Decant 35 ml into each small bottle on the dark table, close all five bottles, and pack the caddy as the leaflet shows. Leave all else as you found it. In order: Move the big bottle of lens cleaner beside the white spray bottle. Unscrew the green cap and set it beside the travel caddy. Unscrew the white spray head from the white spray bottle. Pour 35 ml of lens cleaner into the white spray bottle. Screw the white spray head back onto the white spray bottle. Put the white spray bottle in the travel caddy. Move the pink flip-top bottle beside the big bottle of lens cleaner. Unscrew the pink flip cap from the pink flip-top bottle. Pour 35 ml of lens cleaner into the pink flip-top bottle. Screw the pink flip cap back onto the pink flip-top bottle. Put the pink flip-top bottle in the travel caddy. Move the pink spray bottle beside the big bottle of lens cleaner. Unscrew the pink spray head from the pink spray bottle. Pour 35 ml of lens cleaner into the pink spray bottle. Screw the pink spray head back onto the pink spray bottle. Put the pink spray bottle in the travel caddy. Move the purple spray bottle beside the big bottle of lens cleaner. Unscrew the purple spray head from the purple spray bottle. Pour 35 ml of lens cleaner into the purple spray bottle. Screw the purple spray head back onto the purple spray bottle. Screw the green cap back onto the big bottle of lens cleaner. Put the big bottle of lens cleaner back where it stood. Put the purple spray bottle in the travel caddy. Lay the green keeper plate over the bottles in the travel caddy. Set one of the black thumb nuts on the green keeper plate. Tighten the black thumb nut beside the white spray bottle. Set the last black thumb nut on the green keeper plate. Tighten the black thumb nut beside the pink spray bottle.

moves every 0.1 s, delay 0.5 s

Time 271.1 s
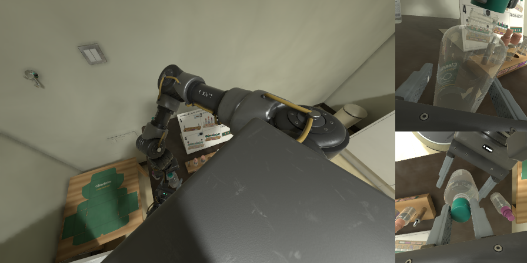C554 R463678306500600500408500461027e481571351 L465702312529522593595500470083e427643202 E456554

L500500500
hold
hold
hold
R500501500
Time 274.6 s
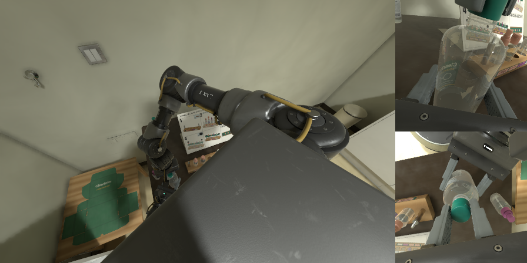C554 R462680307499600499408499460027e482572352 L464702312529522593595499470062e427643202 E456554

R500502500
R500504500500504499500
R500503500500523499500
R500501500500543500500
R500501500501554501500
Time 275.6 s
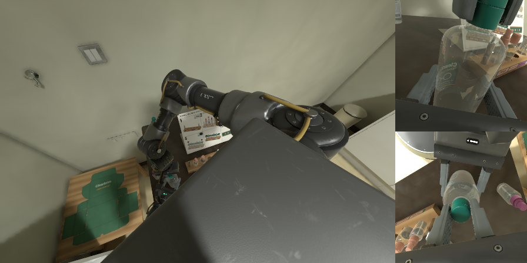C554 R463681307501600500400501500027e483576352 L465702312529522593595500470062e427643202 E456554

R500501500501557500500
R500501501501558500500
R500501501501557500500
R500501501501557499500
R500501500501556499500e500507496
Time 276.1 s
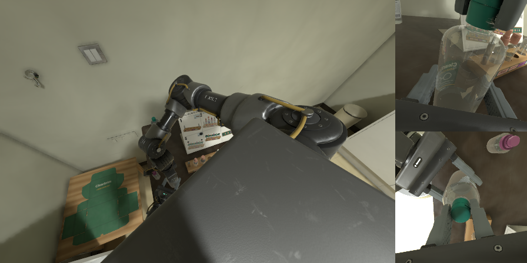C554 R463681306500600499457501590027e489583354 L464702312529522593595500470062e427643202 E456554

R500501500501557499500e496499498
R500501500501557499500
R501501500501557499500e496499498
R501501500500557499500e496497498
R501501500500558499500
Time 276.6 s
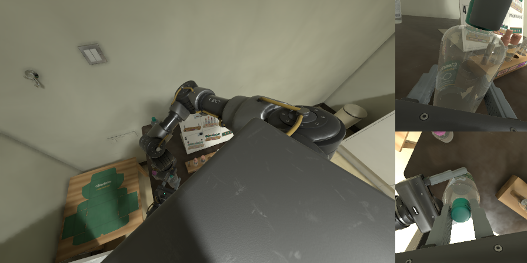C554 R462681307499600499555501583027e493588354 L464702312529522593595499470062e427643202 E456554

R500501500500557499500e499502498
R500501500500557499500e498500499
R500501500499557499500
R500501500499557499500e499499500
R501501500499557499500e499498500
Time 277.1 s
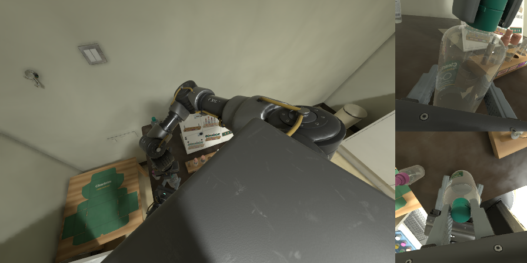C554 R463682307499600500600501507027e492588354 L464702312530522593595499470062e427644202 E456554

R500501499499554500500
R500501499499535500500
R500501499499514500500
hold
hold
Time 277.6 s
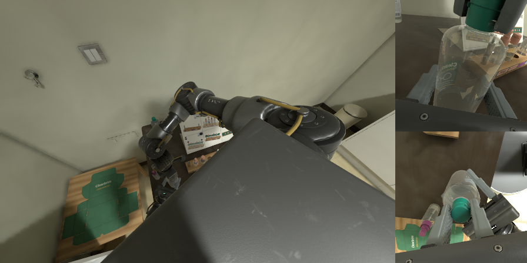C554 R462682307500600501550501413027e492588354 L464702312530522593595499470062e427643202 E456554

R500500500499500500510
hold
hold
R500500499
R500500499499496500500
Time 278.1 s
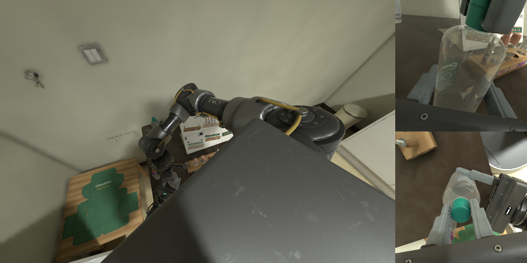C554 R463682307500600501520501402027e493590353 L464702312529522593595500470062e427643202 E456554

R500500500499478500500
R500500501500458500500e493490500
R500500500500447500500
R500500499500445500500
R500500500500445500500
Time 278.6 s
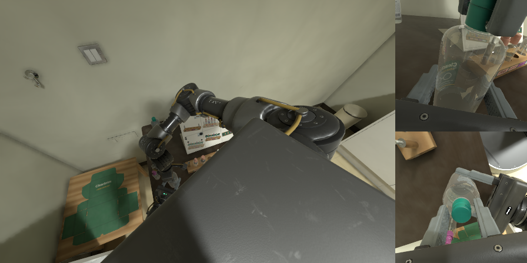C554 R463682306500600500522500402037e493590354 L464702311529522593595500470062e427643202 E456554

R500500500500446500500e491488499
R500500500500445500500
R500499500500445500500
R500499500500445500500
R500500500500445500500e490487497
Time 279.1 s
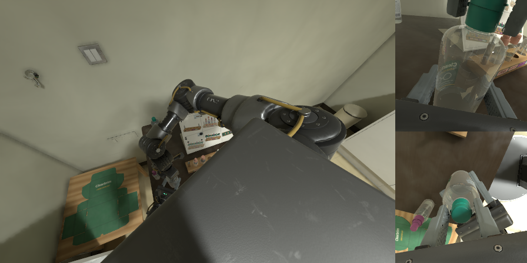C554 R463682307500600500589500454037e490585354 L465702312529522593595500470062e427643202 E456554

R500500500500446500500
R500500500500446500500
R500500500500445500500e498498499
R500500500500445500500
R500500500500445500500e499498500
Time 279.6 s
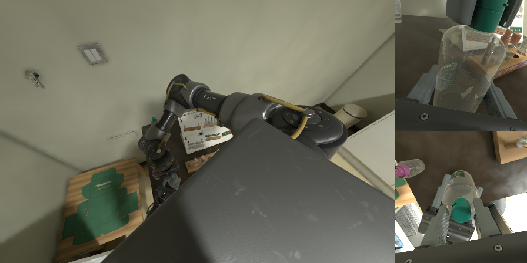C554 R463682307500600500587500548037e485579353 L464702312529522593595500470062e427643202 E456554

R500499501500449500500e502501501
R500500500500468500500
R500500500500487500500
R500500500
R500500500500500500481
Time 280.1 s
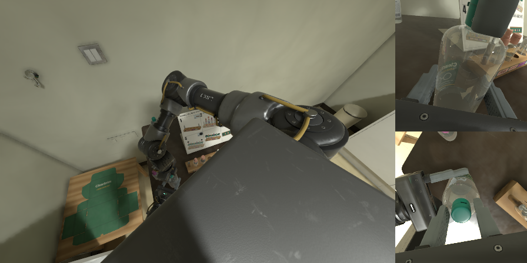C554 R463682307500600500518500598037e483577352 L464702311529522593595500470062e427643202 E456554

hold
hold
hold
R500500500500504500500
R500500500500522500500
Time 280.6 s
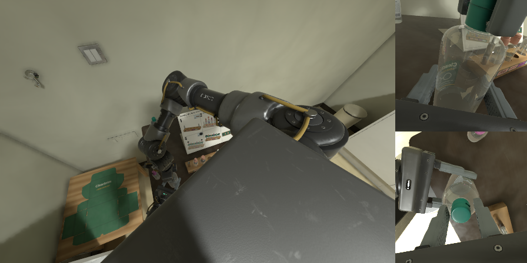C554 R463682307500600500479500598037e483577352 L464702312529522593595500470062e427643202 E456554

R500500500500542500500
R500500500500552500500
R500500500500554500500
R500500500500555500500
R500500500500556500500
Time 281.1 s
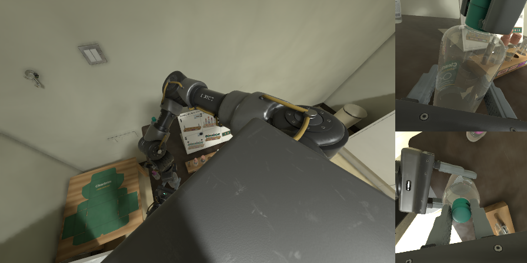C554 R463682307500600501491499600027e484578352 L465702312529522593595500470062e427643202 E456554

R500500500500554500500e507509501
R500500500500555500500
R500500500500555500500
R500500500500555500500
R500500500500554500500e505508500
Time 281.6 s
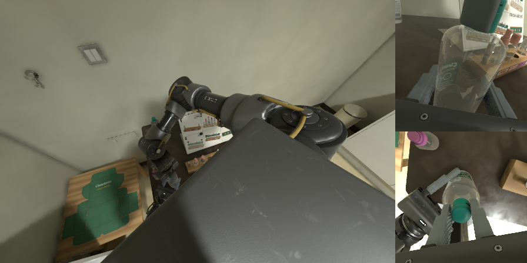C554 R463682307500600500577500564027e489584353 L464702312529522593595500470062e427643202 E456554

R500500500500554500500e499499500
R500500500501555500500e498498500
R500500500501555500500e500500500
R500500500500555500500e499499500
R500500500500552500500
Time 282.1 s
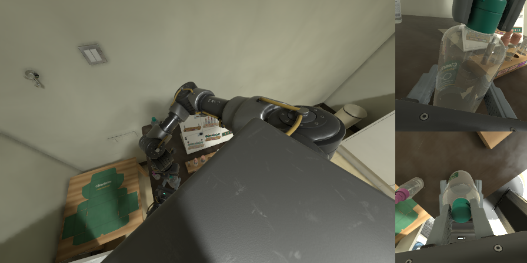C554 R463682307500600500598500482027e492589354 L464702312529522593595500470062e427643202 E456554

R500500500501534500500
R499500500501516500500
R499500500
hold
L500500500500498501521
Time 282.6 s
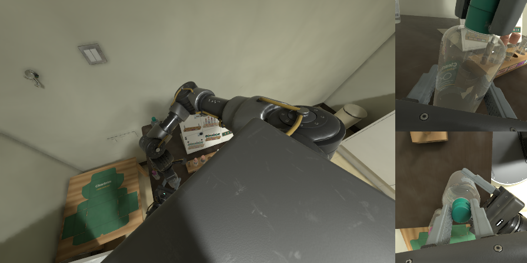C554 R463682307500600499541499409027e492588354 L465702312531522593595500469062e427643203 E456554

hold
hold
L500500500499498500500
hold
hold
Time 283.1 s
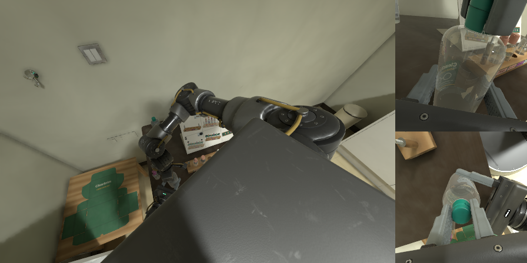C554 R463682306501600500522499402027e493589354 L464702311531521593595500468062e426643203 E456554

hold
hold
L499500499
L497498490
R500498500 L493495478
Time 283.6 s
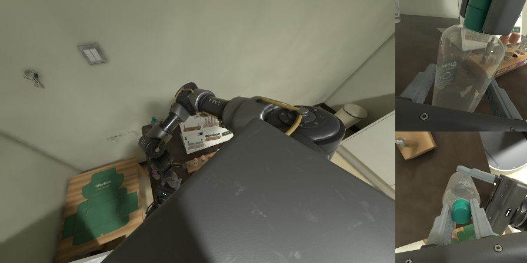C554 R463682307501600500520500402027e493589353 L464702311530522593595499469083e427643202 E456554

R499489502e498489504 L489490464
R497480507500501500500e495477507 L486485457
R493481519500502500500e498470512 L486478454
R488487533500503500500e506474515 L487472456
R484494546500503500500e513480516 L487468460
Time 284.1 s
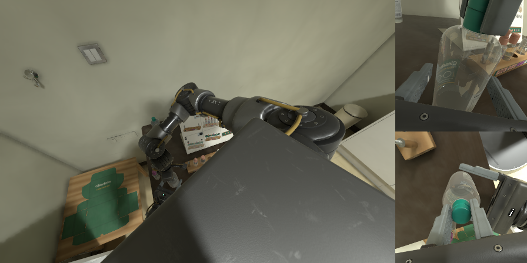C554 R463682306500600500520500402027e493590353 L464701309529522593595499470083e426643200 E456554

R482498552500503500500 L489469464
R481500554500504501500 L491474471
R480500553500504501500 L494482479
R481499553501504500500 L496490488
R481499553501504500500 L499497496501500500500
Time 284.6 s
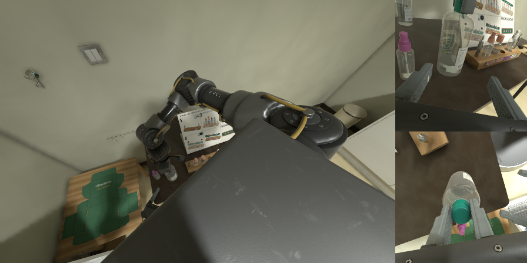C554 R458675319501600500517500401027e494578360 L456689285529523593595499470083e411637175 E456554

R480500554501504501500
R481500554500504501500 L500500501
R481500553500504500500
R481500552501503500500
R482500548501503500500
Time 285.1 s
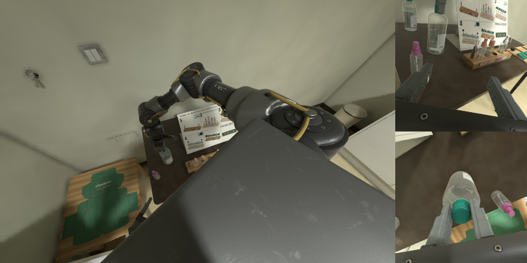C554 R448675347501600499510499400027e497574363 L453681276529522593595500470083e406632165 E456554

R484502544501503500500
R489508532501503500500e463519462
R493514521502503500500e469528458
R495516510
R496514503
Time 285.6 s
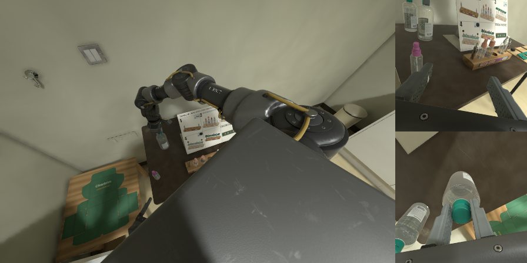C554 R439675374500600499504499400027e488575356 L453681276529522593595500470083e406632165 E456554

R499510500
hold
hold
hold
R500501499500500500518
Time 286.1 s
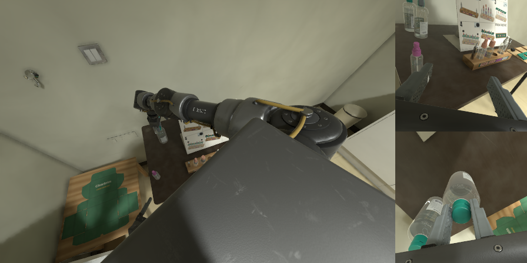C554 R435681384500600499500499400027e476585341 L453681276529522593595500470083e406632165 E456554

hold
hold
hold
hold
hold
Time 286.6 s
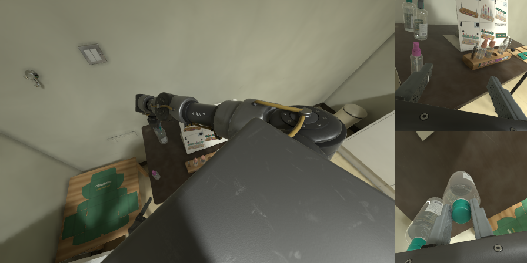C554 R435682384500600500500500400027e476587339 L453681276529522593595500470083e406632165 E456554

R500495500
R500486501e503482513
R501478498500499500508e509471524
R501474491
R501478479500498500500
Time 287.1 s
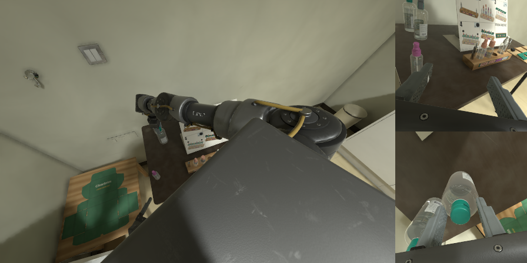C554 R435683384500600500500500400045e476587339 L453681276529522593595500470083e406632165 E456554

R500488467500497500500
R500498456499496500500
R500504450499497500500
R501506448500497500500
R501508447500496500500 L500500500
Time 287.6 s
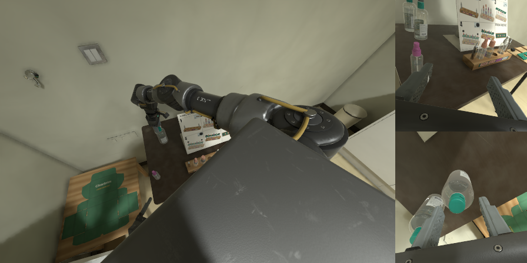C554 R435673380500600500501500400053e482575351 L453681276529522593595500470083e406632165 E456554

R501509448499496500500e495507495
R500510448499497500500
R500511449499497500500
R501514449499496499500
R501516450500496499500
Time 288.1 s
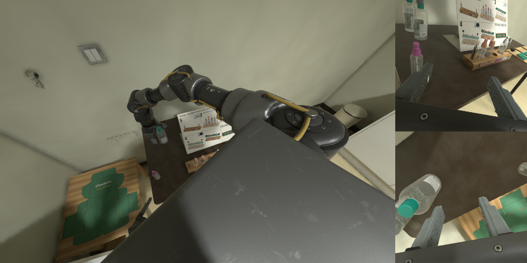C554 R435674355500600501508501400053e488575356 L453681276529522593595500470083e406632165 E456554

R500517454500497500500
R500516461500497500500
R501513470
R500508481
R501504491500499500500
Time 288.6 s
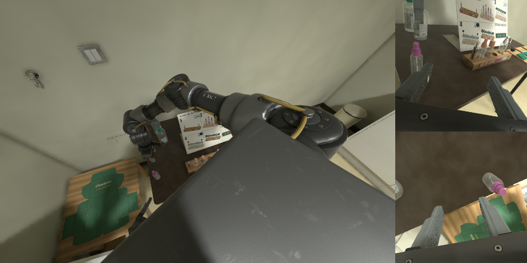C554 R435681329500600500514500401053e483582350 L453681276529522593595500470083e406632165 E456554

R500501498
hold
hold
hold
R499507499e499501498
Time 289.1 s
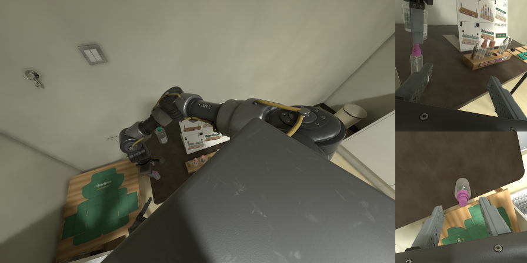C554 R435687315500600500517500401053e479587344 L453681276529522593595500470083e406632165 E456554

R499515499e498506494
R499522499e499512491
R500523499e500513491
R500520499
R500513500
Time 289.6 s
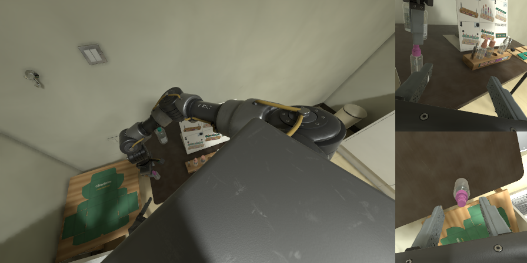C554 R435687315500600500518500402053e479587343 L453681276529522593595500470083e406632165 E456554

hold
R500502500
hold
R500500500500500501460
hold
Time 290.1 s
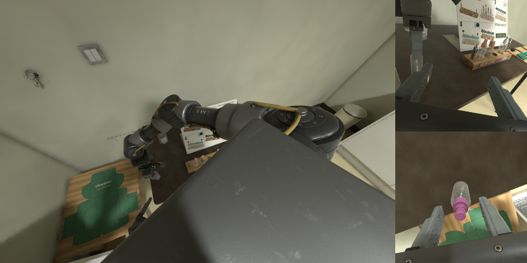C554 R435697315500600500518500402053e478592339 L453681276529522593595500470083e406632165 E456554

hold
hold
hold
hold
hold
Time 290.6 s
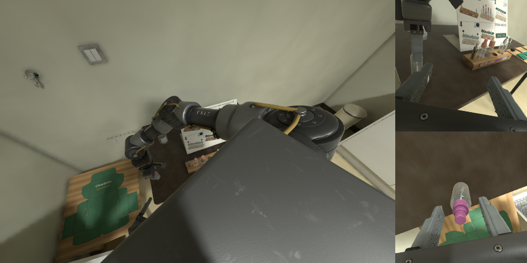C554 R435698315500600500518500402053e479593339 L453681276529522593595500470083e406632165 E456554

hold
R501488501
R505476502499500499500
R516467506
R529465509
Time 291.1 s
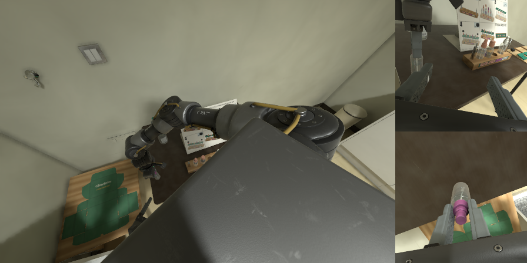C554 R435698315499600500518500402022e479593339 L453681276529522593595500470083e406632165 E456554

R539466513500500500500
R544468515e532478535
R546469516e533477532
R546469516e535476530
R547472516
